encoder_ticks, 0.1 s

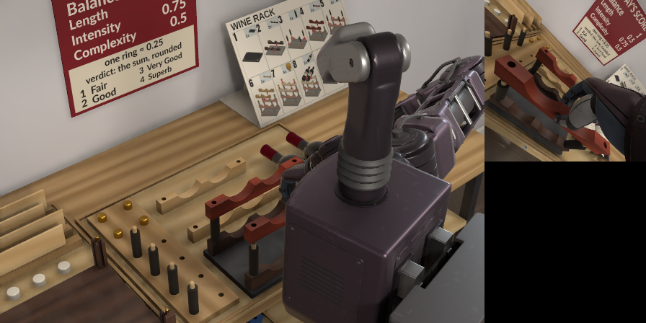R joints 73 87 -113 129 -162 51 -93, 365 -329 186, 0 -1 -100, 98 -21 0, 17, tips 13 25 105, 19 54 105, 6 54 105, -8 36 47, -18 35 43. Torso joints 866. Base. Camera -299 670 1209, 50 -62 -61, -78 -62 -1
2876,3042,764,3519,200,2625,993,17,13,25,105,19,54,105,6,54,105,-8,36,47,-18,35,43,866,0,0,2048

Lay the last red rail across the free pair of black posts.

2876,3041,764,3520,202,2628,992,2,14,45,98,18,45,101,5,45,101,-8,35,48,-18,35,43,866,0,0,2048
